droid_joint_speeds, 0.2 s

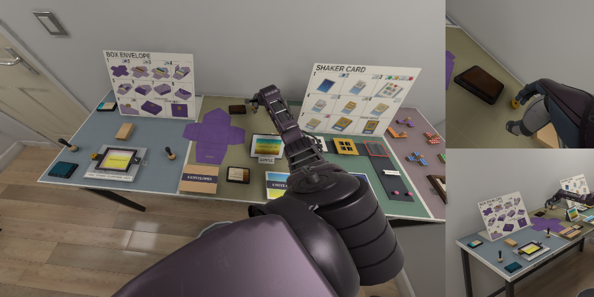R joints 27 41 -4 70 23 -60 25, 560 -471 50, 8 -2 -100, 85 -53 8, 40, tips 13 13 104, 20 65 105, 6 66 105, -8 34 55, -18 33 50. Torso joints 747. Base. Head -29 57. Camera 112 -37 595, 47 -26 -84, -48 -88 0

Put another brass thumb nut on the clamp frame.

[0.87, -0.23, -0.23, -1.33, -0.27, 0.21, -0.08, 0.50, 0.000, 0.000, 0.000, 0.000, 0.000, 0.000, 0.000, 0.000, 0.000, 0.000, 0.000, 0.000, 0.000, 0.000, 0.000, 0.000, 0.000, 0.000, 0.00, 0.00, 0.00]
